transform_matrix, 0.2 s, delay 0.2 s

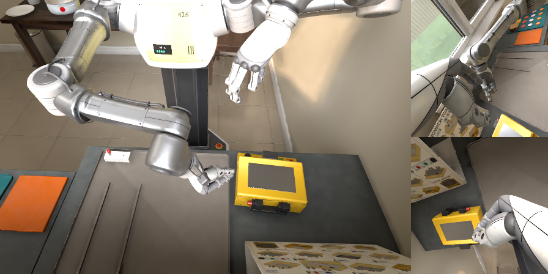R 588 199 244, -51 79 -34, 26 -23 -94, 0, tips 17 44 134, 19 56 136, 6 48 74, -11 45 66. L 486 225 465, -1 0 -100, -77 64 1, 65, tips 12 -10 133, 26 -91 135, 7 -91 135, -11 -43 71. Base. Camera 949 150 836, -64 -3 -77, -4 100 0
right matrix: 0.818 0.258 -0.515 0.588 0.569 -0.232 0.789 0.199 0.084 -0.938 -0.336 0.244; gripper: 0.000; thumb: 0.017 0.044 0.134; index: 0.019 0.056 0.136; middle: 0.006 0.048 0.074; ring: -0.011 0.045 0.066
left matrix: -0.643 -0.766 -0.010 0.486 -0.766 0.643 -0.003 0.225 0.009 0.006 -1.000 0.465; gripper: 0.065; thumb: 0.012 -0.010 0.133; index: 0.026 -0.091 0.135; middle: 0.007 -0.091 0.135; ring: -0.011 -0.043 0.071
base: 0.000 0.000 0.000

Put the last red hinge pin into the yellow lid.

right matrix: 0.648 0.406 -0.644 0.581 0.761 -0.300 0.575 0.182 0.040 -0.863 -0.504 0.324; thumb: 0.018 0.049 0.133; index: 0.019 0.052 0.134; middle: 0.006 0.047 0.074; ring: -0.011 0.044 0.066
left matrix: -0.643 -0.766 -0.010 0.486 -0.766 0.643 -0.004 0.225 0.009 0.005 -1.000 0.465; middle: 0.007 -0.092 0.135; ring: -0.011 -0.044 0.071
